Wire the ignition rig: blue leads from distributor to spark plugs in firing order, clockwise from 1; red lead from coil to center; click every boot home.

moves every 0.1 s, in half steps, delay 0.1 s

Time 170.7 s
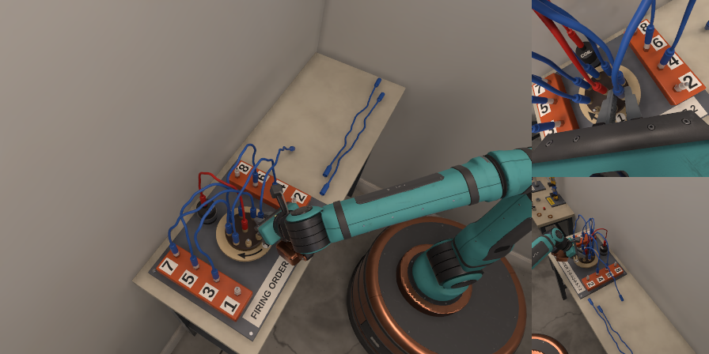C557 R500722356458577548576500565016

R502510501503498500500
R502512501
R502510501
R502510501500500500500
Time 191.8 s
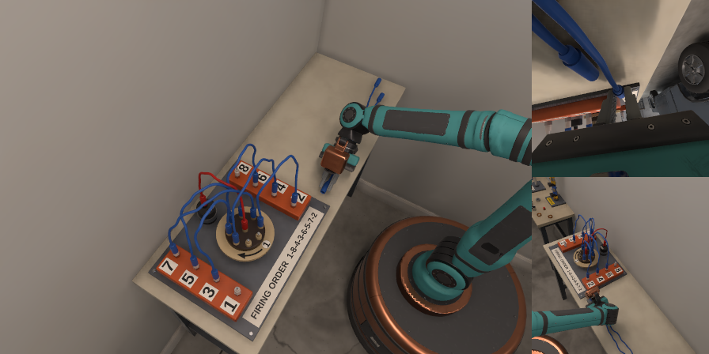C557 R550742392465570437587500451016

R491426427551470476500
R489442425554468477500
R488456429553468481500
R482464432554468483500
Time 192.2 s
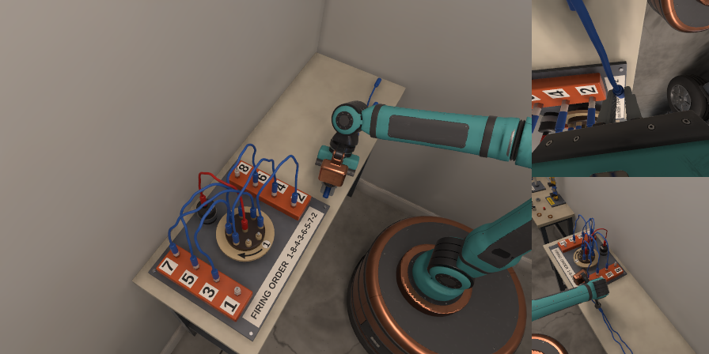C557 R548731379486590458595500468016

R477468436553468489500
R472468437553468489500
R466470438554468492500
R459470438554466495500
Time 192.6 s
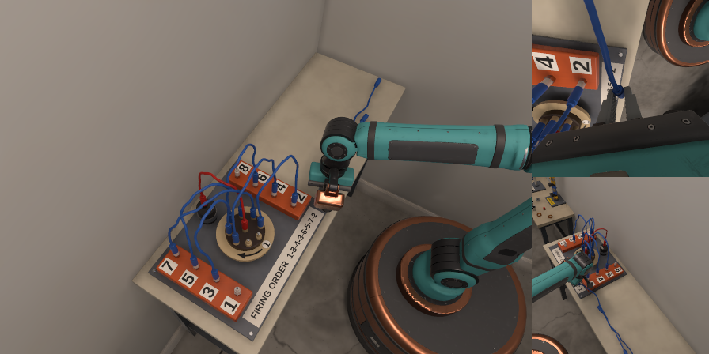C557 R543726368499599488599500487016

R448472438556462499500
R437472434556460502500
R423474429558454507500
R408476421558446511500
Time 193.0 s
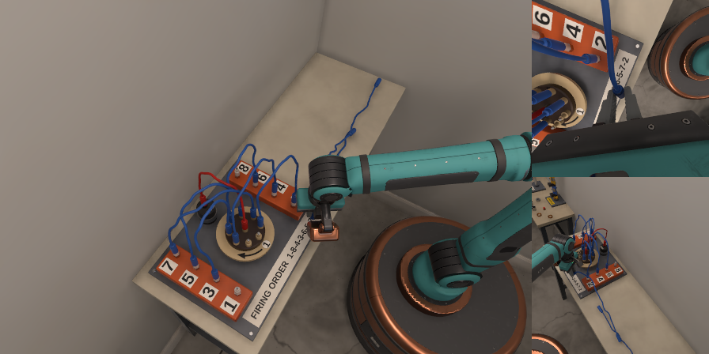C557 R532721357497597523599500512016

R395482415555440514500
R388486410549436518500
R388490407542438521500
R394492415533440520500
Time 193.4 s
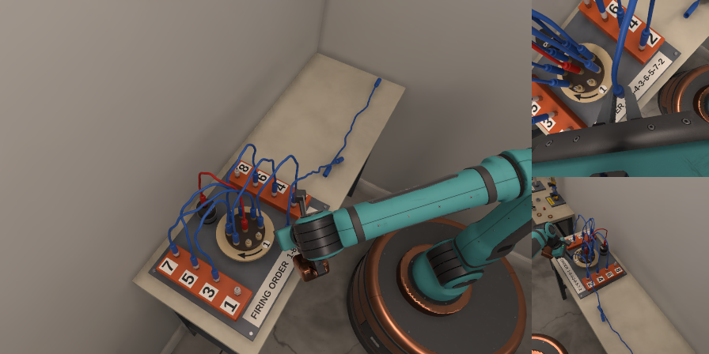C557 R513719342475585547588500547016

R404494454523454517500
R415498499514470511500
R428504538507486508500
R444512552
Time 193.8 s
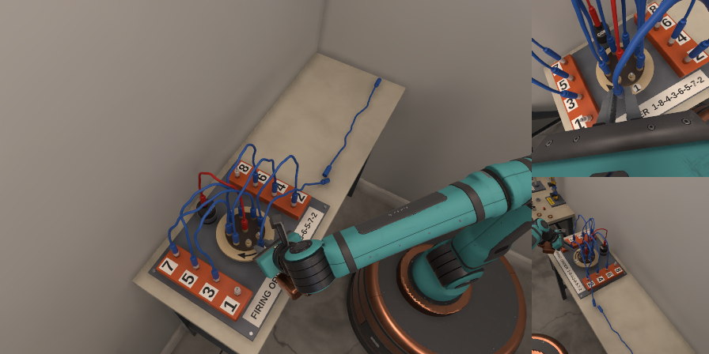C557 R496719338458577548576500565016

R466516542
R485516527
R496510510
hold
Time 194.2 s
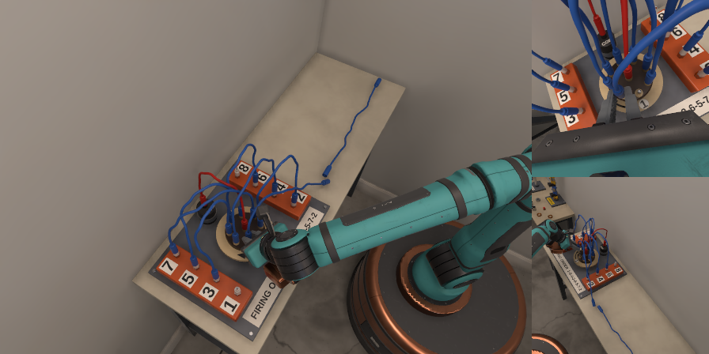C557 R492722343458577548576500565016

hold
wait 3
R502496504
hold
hold
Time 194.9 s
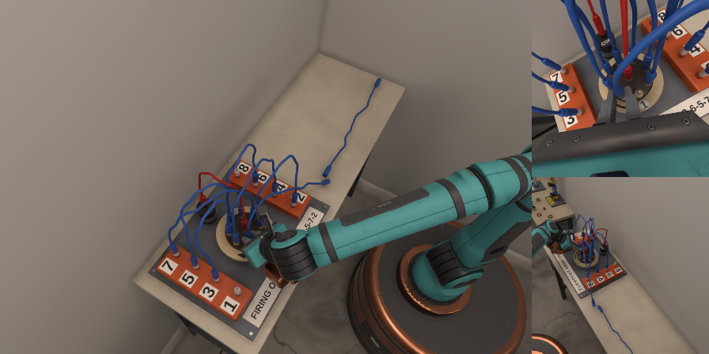C557 R492722343458577549576500565016

hold
R503498503
R503502503501498498500
R503506503
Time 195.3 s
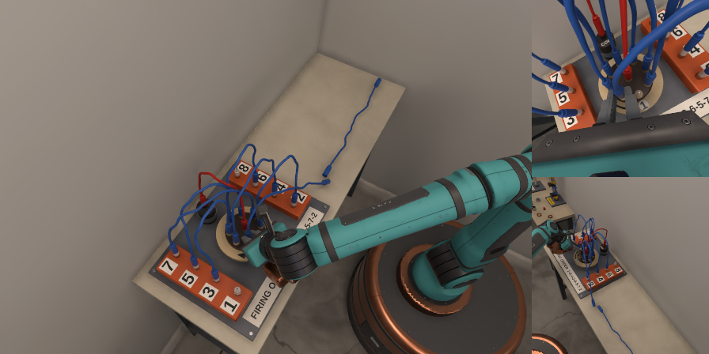C557 R492722343458577549576500565016

R502510501
R502512501
R503512500
R503510500
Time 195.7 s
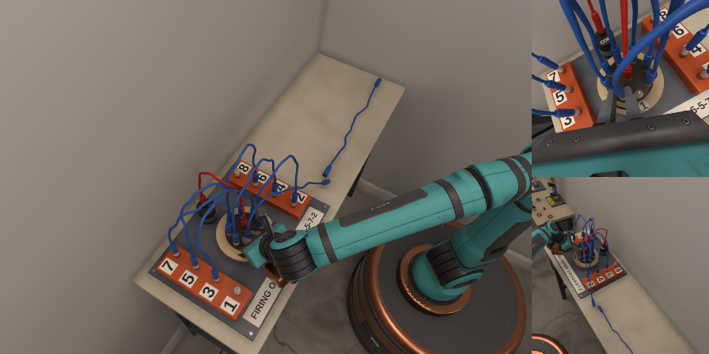C557 R492724343458577549575499566016

R503510500
R502510501
R503512503
R503512503
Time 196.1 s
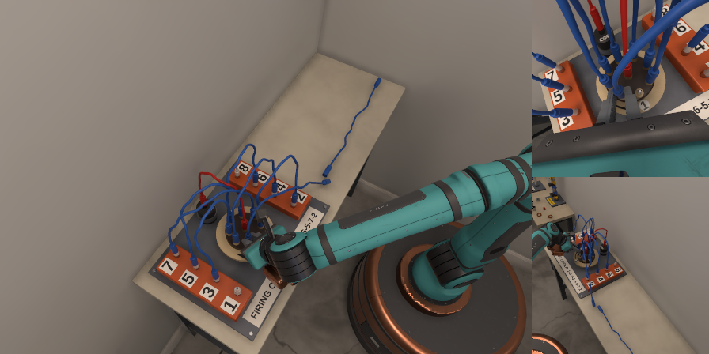C557 R492726343458576549575500566016

R503514503
R502514504
R502518504
R500522506
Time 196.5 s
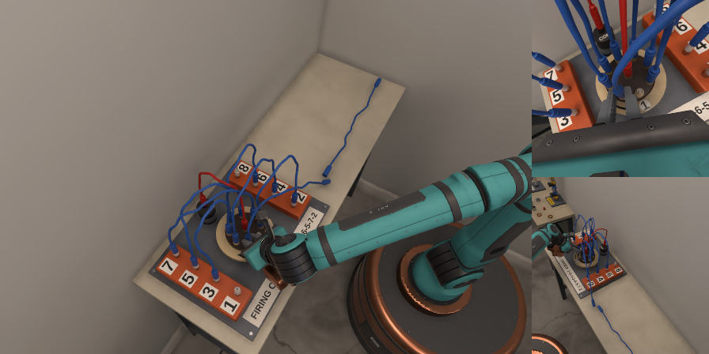C557 R492727343457576549575500566016

R500524506
R500522506
R500524506
hold
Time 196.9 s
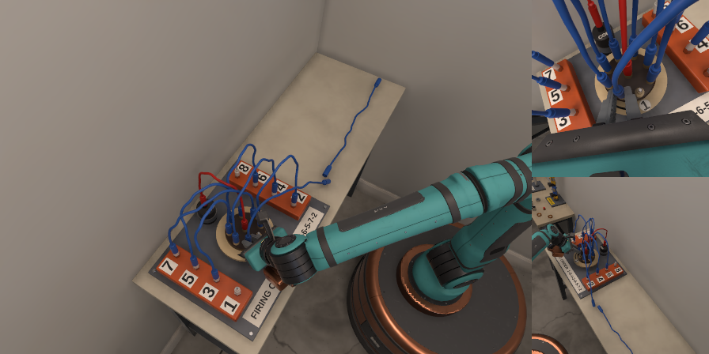C557 R492728343457576549575500566016

hold
R502510504
R503500503
R503496503
R503494503
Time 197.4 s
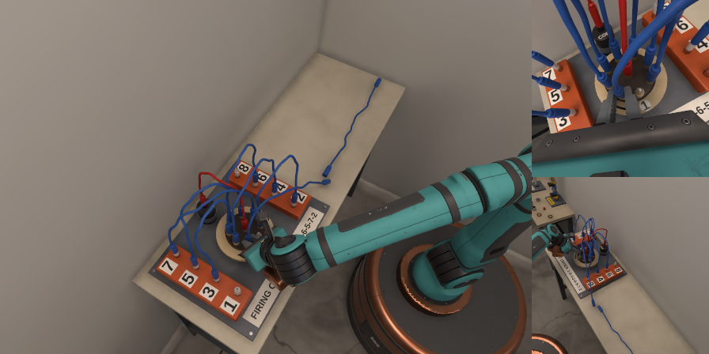C557 R492728343458576549575500566016

R503492503
hold
hold
R504496501
hold
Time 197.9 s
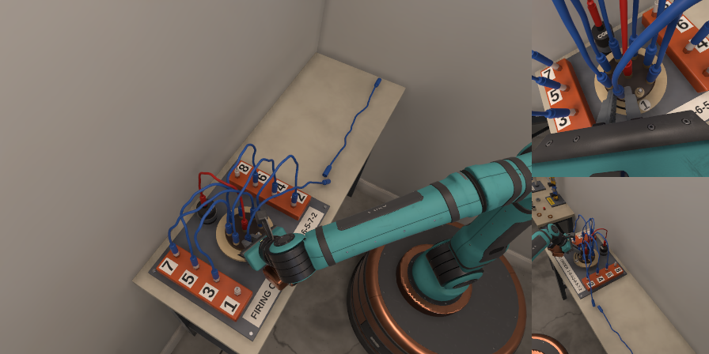C557 R492728343458577548575500566016

hold
hold
R503496503500500500510
R503496503500500500508
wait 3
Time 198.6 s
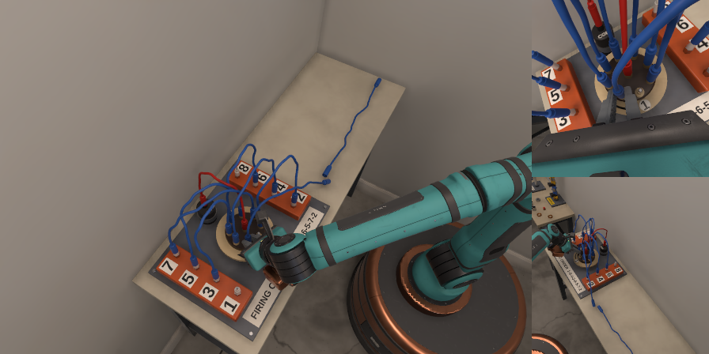C557 R492728343458577548575500566024

R503498500
R507492492
R520474480
R533456468500502500500
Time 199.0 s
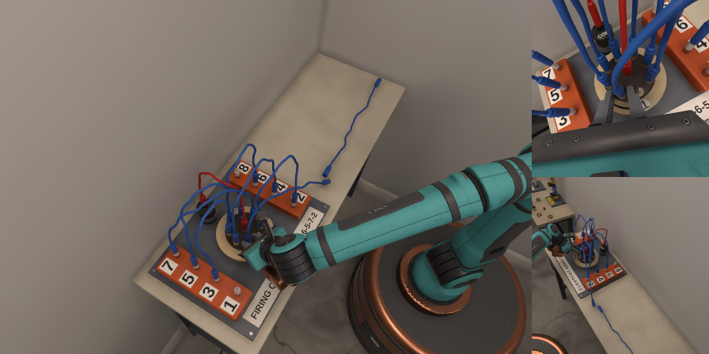C557 R494726341458577549575499566024

R544450462498506499500
R550458467494518498500
R561472484488542492500
R574484501480566489500
